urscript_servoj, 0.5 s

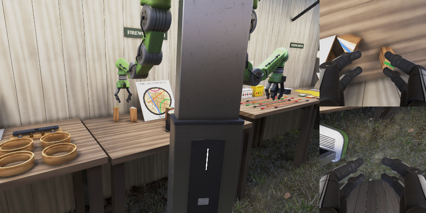R joints 62 -6 53 71 105 165 111, 275 -566 250, 0 0 -100, 36 -93 0, 33, tips 19 -25 147, 18 25 146, -18 25 147, -18 -25 146. L joints 22 22 27 52 137 125 36, 561 387 164, -1 -1 -100, -19 98 -1, 44, tips 19 30 146, 18 -30 147, -18 -30 147, -18 30 147. Torso joints 817. Base. Camera -880 268 484, 96 -10 -25, -10 -100 2
servoj([1.0886, -0.1050, 0.9318, 1.2383, 1.8287, 2.8807, 1.9383]) # right
rq_move(187) # right
set_thumb([0.019, -0.025, 0.147]) # right
set_index([0.018, 0.025, 0.146]) # right
set_middle([-0.018, 0.025, 0.147]) # right
set_ring([-0.018, -0.025, 0.146]) # right
servoj([0.3787, 0.3753, 0.4629, 0.9009, 2.3852, 2.1748, 0.6243]) # left
rq_move(166) # left
set_thumb([0.019, 0.030, 0.146]) # left
set_index([0.018, -0.030, 0.147]) # left
set_middle([-0.018, -0.030, 0.147]) # left
set_ring([-0.018, 0.030, 0.147]) # left
set_torso([0.817])
set_base([0.000, 0.000, 0.0000])

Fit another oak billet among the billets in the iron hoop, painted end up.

servoj([1.0899, -0.1058, 0.9322, 1.2388, 1.8289, 2.8803, 1.9373]) # right
set_thumb([0.019, -0.024, 0.146]) # right
servoj([0.4522, 0.6270, 0.2697, 0.6875, 2.5187, 1.9278, 0.5030]) # left
set_base([0.000, 0.000, -0.0001])
